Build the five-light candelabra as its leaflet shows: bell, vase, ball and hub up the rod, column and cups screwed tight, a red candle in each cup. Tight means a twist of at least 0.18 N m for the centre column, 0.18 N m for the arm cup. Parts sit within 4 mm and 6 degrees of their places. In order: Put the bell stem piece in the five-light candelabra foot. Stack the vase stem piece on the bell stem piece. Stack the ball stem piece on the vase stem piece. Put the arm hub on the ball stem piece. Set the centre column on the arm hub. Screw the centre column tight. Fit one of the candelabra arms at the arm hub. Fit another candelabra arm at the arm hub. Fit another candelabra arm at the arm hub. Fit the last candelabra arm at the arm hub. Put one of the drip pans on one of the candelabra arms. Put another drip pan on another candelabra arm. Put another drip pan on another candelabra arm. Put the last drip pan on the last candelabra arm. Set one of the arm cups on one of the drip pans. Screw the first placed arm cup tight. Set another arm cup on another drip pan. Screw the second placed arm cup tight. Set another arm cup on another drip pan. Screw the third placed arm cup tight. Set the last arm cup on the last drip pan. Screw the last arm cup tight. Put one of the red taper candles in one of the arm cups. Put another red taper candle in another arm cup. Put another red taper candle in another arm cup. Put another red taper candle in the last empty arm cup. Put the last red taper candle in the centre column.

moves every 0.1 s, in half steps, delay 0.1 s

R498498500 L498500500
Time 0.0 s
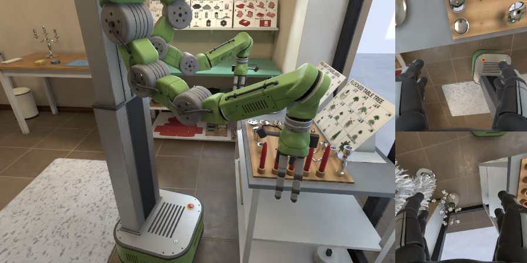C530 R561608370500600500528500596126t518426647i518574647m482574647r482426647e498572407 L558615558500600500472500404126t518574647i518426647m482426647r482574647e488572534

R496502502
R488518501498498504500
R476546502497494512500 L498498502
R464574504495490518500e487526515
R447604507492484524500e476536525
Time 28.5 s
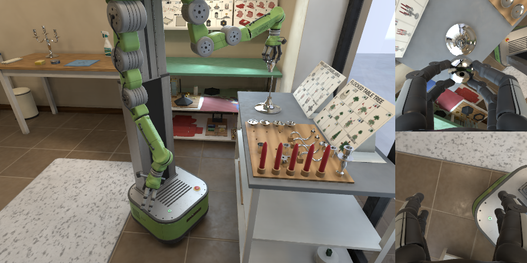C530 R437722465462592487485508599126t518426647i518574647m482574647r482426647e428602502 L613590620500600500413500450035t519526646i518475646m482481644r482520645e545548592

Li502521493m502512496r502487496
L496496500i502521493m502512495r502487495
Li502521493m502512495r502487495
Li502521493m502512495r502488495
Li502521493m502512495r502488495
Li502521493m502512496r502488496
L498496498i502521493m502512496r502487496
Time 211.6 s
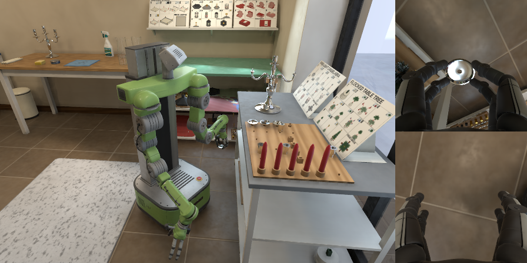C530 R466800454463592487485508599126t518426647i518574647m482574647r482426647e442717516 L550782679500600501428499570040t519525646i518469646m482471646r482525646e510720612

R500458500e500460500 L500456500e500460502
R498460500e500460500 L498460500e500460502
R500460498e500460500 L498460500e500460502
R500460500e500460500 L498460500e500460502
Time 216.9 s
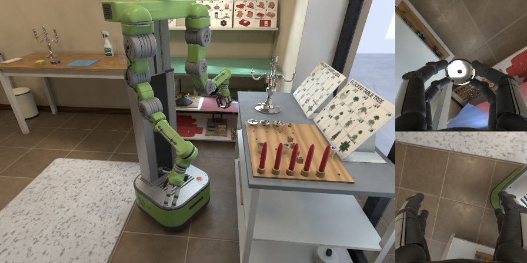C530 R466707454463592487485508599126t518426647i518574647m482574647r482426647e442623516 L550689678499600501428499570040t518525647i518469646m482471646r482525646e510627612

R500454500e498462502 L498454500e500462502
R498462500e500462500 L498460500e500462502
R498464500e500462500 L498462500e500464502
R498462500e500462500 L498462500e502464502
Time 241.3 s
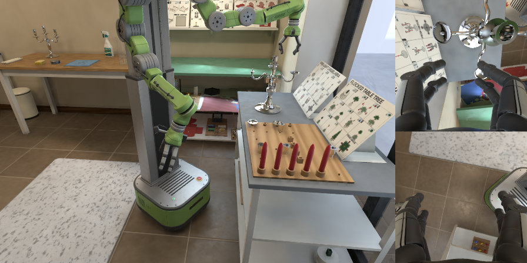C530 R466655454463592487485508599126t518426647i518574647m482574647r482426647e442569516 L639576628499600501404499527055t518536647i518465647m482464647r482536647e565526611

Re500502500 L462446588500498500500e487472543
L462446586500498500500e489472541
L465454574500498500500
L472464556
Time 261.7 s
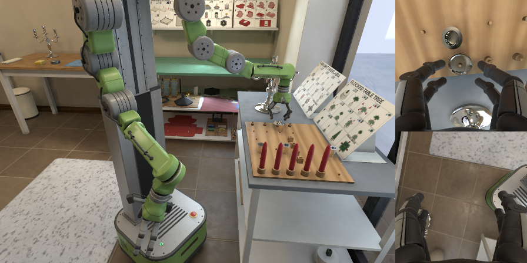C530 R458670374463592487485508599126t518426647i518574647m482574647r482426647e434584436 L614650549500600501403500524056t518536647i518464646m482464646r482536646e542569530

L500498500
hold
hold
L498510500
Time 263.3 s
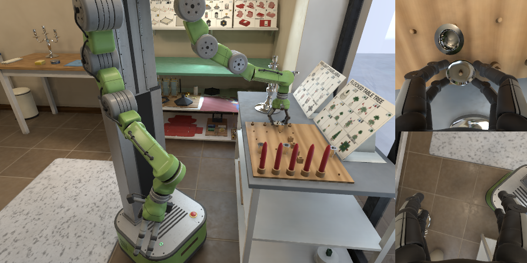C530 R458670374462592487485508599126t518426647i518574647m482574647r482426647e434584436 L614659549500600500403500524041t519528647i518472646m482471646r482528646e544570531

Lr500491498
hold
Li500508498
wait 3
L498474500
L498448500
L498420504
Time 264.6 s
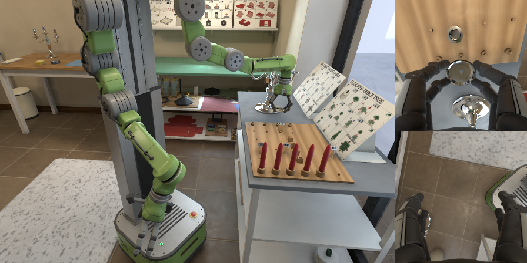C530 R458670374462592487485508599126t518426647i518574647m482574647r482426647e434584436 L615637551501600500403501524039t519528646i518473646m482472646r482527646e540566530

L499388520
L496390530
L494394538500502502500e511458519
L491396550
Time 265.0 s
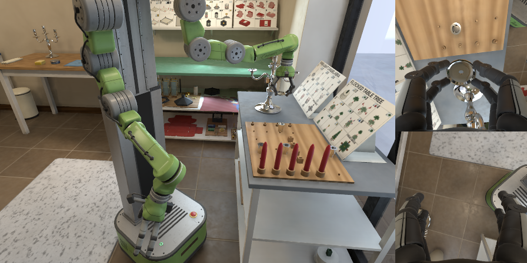C530 R458670374462592487485508599126t518426647i518574647m482574647r482426647e434584436 L615614556501600500403500525039t519528646i518473646m482472646r482527646e541558532

L490404559
L491416576500502502500
L490432588
L492456600
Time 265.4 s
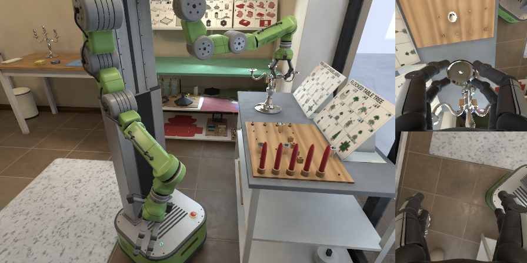C530 R458670374463592487485508599126t518426647i518574647m482574647r482426647e434584436 L613596569500600500404500526039t519528646i518473646m482472646r482527646e543548538

L493478604500502500500
L494492592
L493500572
L495502540
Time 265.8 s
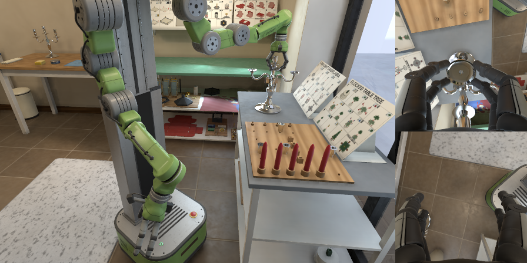C530 R458670374463592487485508599126t518426647i518574647m482574647r482426647e434584436 L612592589499600499404500527039t519528646i518473646m482472646r482527646e547542549

hold
hold
hold
hold
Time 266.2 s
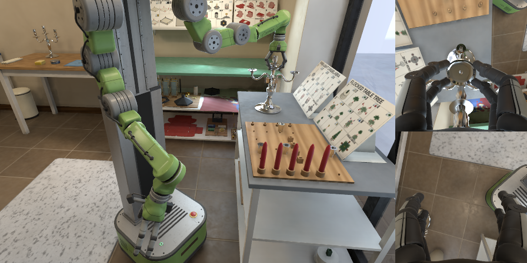C530 R458670374463592487485508599126t518426647i518574647m482574647r482426647e434584436 L612592592500600500404500527039t519528646i518473646m482472646r482527646e548541552

hold
L495500492
L491504479502500498500
L486510461504500496500
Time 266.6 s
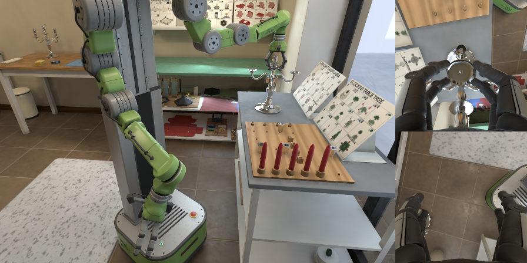C530 R458670374462592487485508599126t518426647i518574647m482574647r482426647e434584436 L612593591500600500404500527039t519528646i518473646m482472646r482527646e547542551

L483516453504500496500
L486518463
L493520482
hold
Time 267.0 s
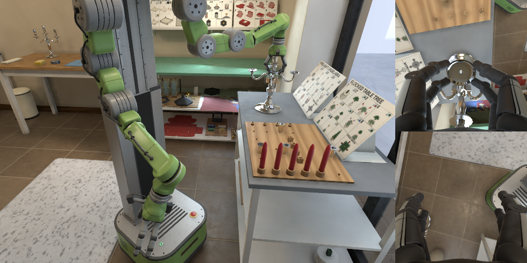C530 R458670374463592487485508599126t518426647i518574647m482574647r482426647e434584436 L610596583502600503404501527039t519528646i518473646m482472646r482527646e543548545

hold
hold
L496498498
hold
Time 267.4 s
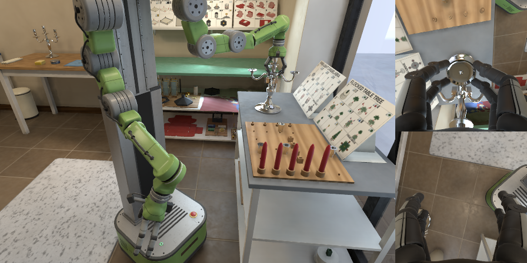C530 R458670374462592487485508599126t518426647i518574647m482574647r482426647e434584436 L610598583502600502404501527039t519528646i518473646m482472646r482527646e543548545

L496498498
L496502498
L496510500
L496516500
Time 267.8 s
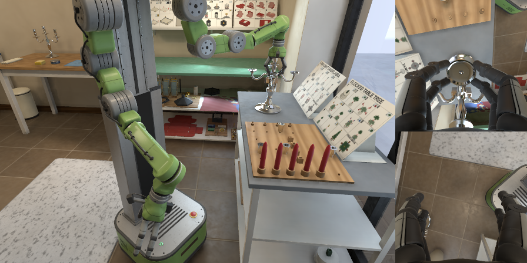C530 R458670374463592487485508599126t518426647i518574647m482574647r482426647e434584436 L610598583502600502404501527039t519528646i518473646m482472646r482527646e542549544

hold
L496504500
hold
hold
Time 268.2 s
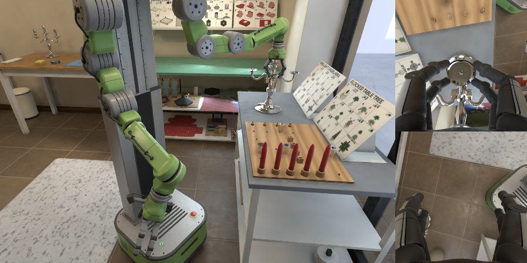C530 R458670374462592487485508599126t518426647i518574647m482574647r482426647e434584436 L610600583502600502404501527039t519528646i518473646m482472646r482527646e542550544

hold
hold
L496496500
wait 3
L496506498
L496514500t500496499i501506499m501506499r501495499
L496514500t500499500i500502500m500502500r500498500
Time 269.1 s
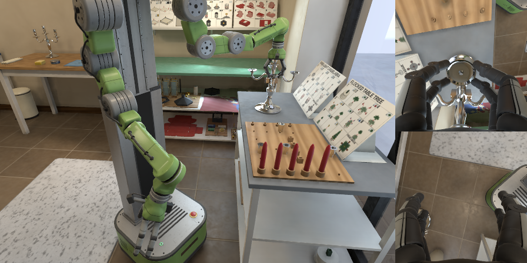C530 R458670374462592487485508599126t518426647i518574647m482574647r482426647e434584436 L609601583502600502404501527039t519527646i518473646m482472646r482527646e542550544

Lt500501500i500499500m500499500r500501500
Lt500502500i500499500m500499500r500501500
Lt500502500i500498500m500498500r500502500
Lt500503500i500498500m500498500r500503500
Lt500505500i500495500m500495500r500505500
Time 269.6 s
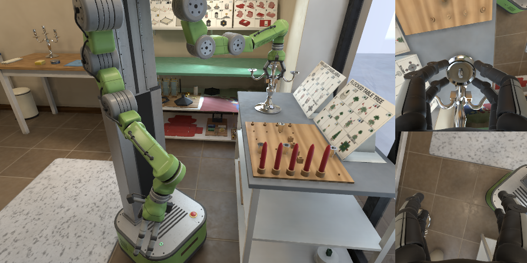C530 R458670374462592487485508599126t518426647i518574647m482574647r482426647e434584436 L609603583502600502404501527043t519529646i518471647m482470647r482529646e542551544

hold
Lm500497500
hold
hold
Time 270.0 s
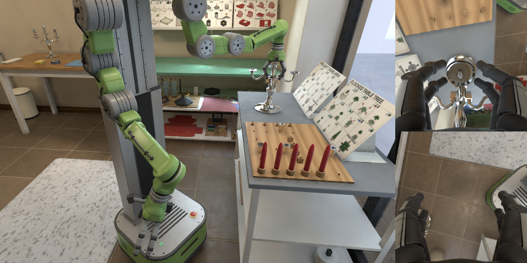C530 R458670374462592487485508599126t518426647i518574647m482574647r482426647e434584436 L609603583502600502404501527052t519534646i518466647m482466647r482534646e542551544

hold
L498472498e504494500
L498446494500496500500
L497428480500486500500
L495428458500474500500t500497500i500503500m500503500r500498500
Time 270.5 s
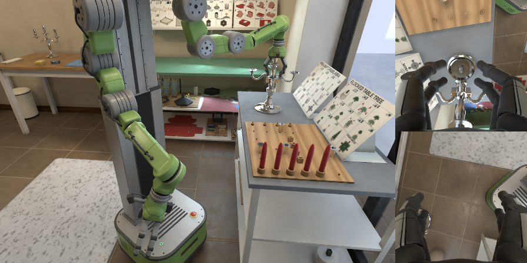C530 R458670374462592487485508599126t518426647i518574647m482574647r482426647e434584436 L609596582502600502403501525052t519534646i518466647m482466647r482534646e542550544

L493438429500466500500t500492500i500508500m500508500r500492500
L492454409498462502500t500497500i500502500m500502500r500499500
L491478397498462502500t500496499i500507499m500507499r500493499
L493500393498462502500t500498500i500502500m500502500r500498500
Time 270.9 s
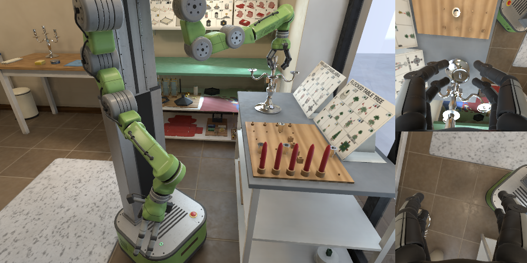C530 R458670374462592487485508599126t518426647i518574647m482574647r482426647e434584436 L609584567502600503400502501043t519529646i518470647m482470647r482530646e539542537

L491522395498462502500t500496500i500505500m500505500r500496500
Re500498500 L493536399496462500500t500496501i500504501m500504501r500496501e481524459
Re500496500 L492548403498462500500t500496500i500504500m500504500e482538463
L492556407498462502500t499500500i500501500m500501500r500499500e482534465
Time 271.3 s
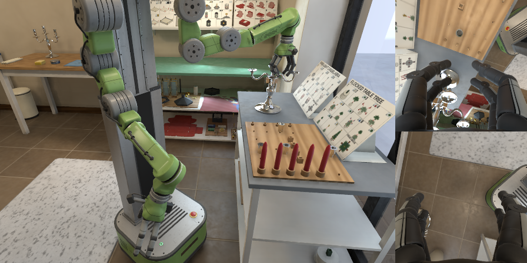C530 R458670374462592487485508599126t518426647i518574647m482574647r482426647e434584436 L608590546501600503403502474034t519525647i518475647m482475647r482526647e534543528

Re500498498 L492560411498462500500t500495499i500507498m500507498r500494498e482528467
L492562411498462500500t500499500i500501500m500502500r500498500e484524469
Re500498500 L494564413498464500500t500497499i500505499m500505499r500495499e486526471
L493566415498464500500t500501501i500498501m500498501r500501501
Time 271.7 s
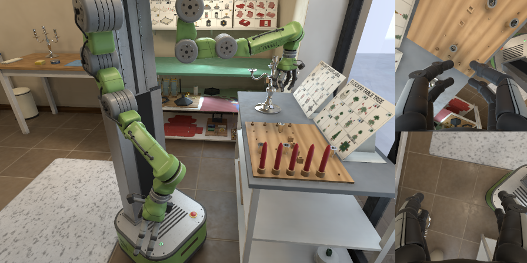C530 R458670374462592487485508599126t518426647i518574647m482574647r482426647e434584436 L606603527499600502414501449027t519522646i518479646m482479646r482522646e531550520

L493568417498462498500
L493568419498462498500
L493570421498464498500
L493570421498464498500
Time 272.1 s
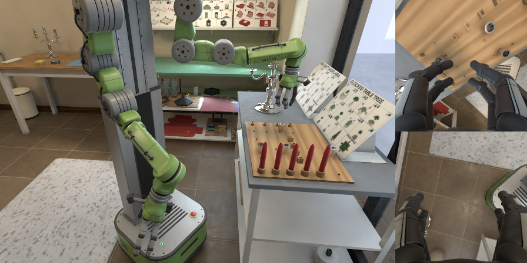C530 R458670374462592487485508599126t518426647i518574647m482574647r482426647e434584436 L605617510499600502431501427029t518523647i518478647m482478647r482522647e529555515

L493570421498462498500
L493570421498462498500
L495572422498464498500
L495570424498464498500
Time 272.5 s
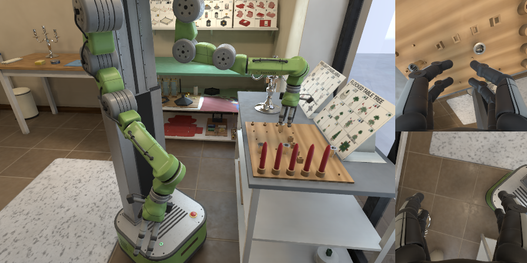C530 R458670374463592487485508599126t518426647i518574647m482574647r482426647e434584436 L604632493499600501453501412029t518523647i518478647m482477647r482522647e530559509

L494558435498470498500
L495544450498476498500
L498524472498486498500
hold
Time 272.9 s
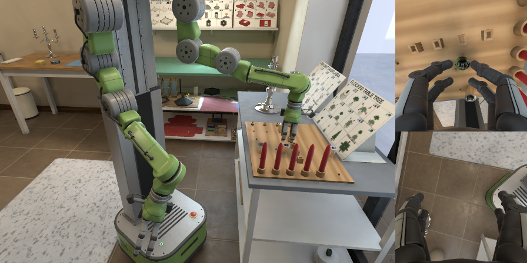C530 R458670374463592487485508599126t518426647i518574647m482574647r482426647e434584436 L604644480499600501472501404029t518523647i518478647m482477647r482522647e533562504

hold
hold
hold
hold
hold
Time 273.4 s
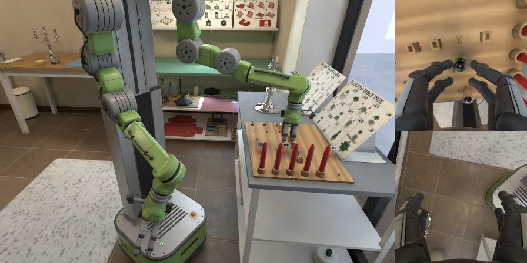C530 R458670374463592487485508599126t518426647i518574647m482574647r482426647e434584436 L604644480500600501473500404029t518523647i518478647m482477647r482522647e533562503

L500498502
hold
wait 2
L498508500
L498518500
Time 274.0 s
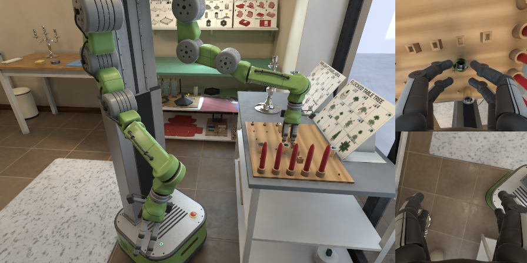C530 R458670374463592487485508599126t518426647i518574647m482574647r482426647e434584436 L604644480500600500473500404029t518523647i518478647m482477647r482522647e533562503

L498532502
L500542502t500496500i500503500m500503500r500497500
L498542502498500500500t500494500i500505500m500505500r500495500
L500532502t500494500i500505500m500505500
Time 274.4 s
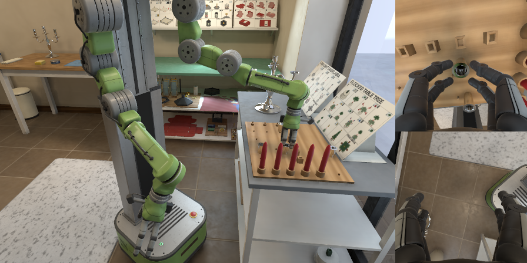C530 R458670374463592487485508599126t518426647i518574647m482574647r482426647e434584436 L604652480499600500473500404027t518521647i518479647m482478647r482522647e535564503

L498516502t500494500i500505500m500505500r500495500
L498504500t500494500i500505500m500505500r500495500
Lt500494500i500505500m500505500r500495500
Lt500494500i500505500m500505500r500495500
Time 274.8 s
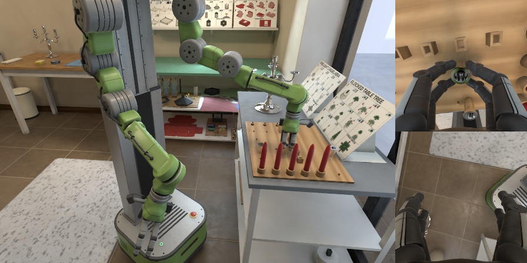C530 R458670374463592487485508599126t518426647i518574647m482574647r482426647e434584436 L604655480500600500473500404013t518514647i518484647m482484647r482516647e535565503

Lt500500499i500506500m500500499r500495500
Li500501499m500500499r500495500
Lt500494497i500506497m500507497r500495498
Lt500487496i500512495m500515495r500489495
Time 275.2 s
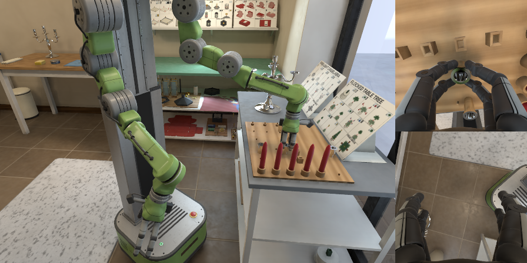C530 R458670374463592487485508599126t518426647i518574647m482574647r482426647e434584436 L604655480500600500473500404011t519513647i518487647m482484647r482512647e535565503

Lt500487496i500515494m500517494r500487494
Lr500487494
L498494502
L498474502
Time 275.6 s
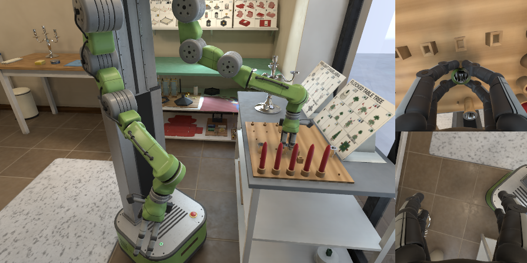C530 R458670374463592487485508599126t518426647i518574647m482574647r482426647e434584436 L604655480500600500473500404003t519508646i518489646m482488646r482511646e535566503

L498448506500496500500
L497422520500488500500t499491496i500514494m500514494r500487494
L491410540500482500500t499490495i500515493m500516493r500485493
L488410559500478500500t499488494i500517492m500518492r500483492e470476528
